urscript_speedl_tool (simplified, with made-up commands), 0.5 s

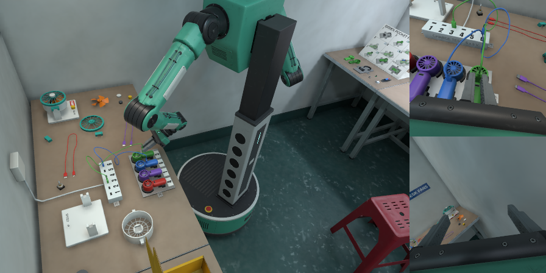R 199 779 1725, -99 7 11, 13 30 94, 110. L -194 1045 986, -73 56 -38, -46 1 89, 11. Base. Camera 1126, 7 69 72, 100 -9 0

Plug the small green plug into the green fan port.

right: speedl(in_tool([0.000, 0.000, 0.000, 0.00, 0.00, 0.00]), a=5)
right: rq_move(0)
left: speedl(in_tool([-0.005, 0.002, 0.004, 0.00, 0.00, 0.00]), a=5)
left: rq_move(255)
set_base([0.000, 0.000, 0.000])
